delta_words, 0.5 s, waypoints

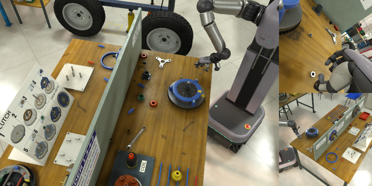R 389 1206 1167, -5 100 2, -88 -5 47, 14, tips 14 20 91, 14 58 91, 5 37 62, -8 34 55. Base. Camera 1244, 0 78 63, 100 0 0

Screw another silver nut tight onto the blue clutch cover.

R right 1 down 20 away 1 ccw 22i500501500m500500500r500500500 B500500500
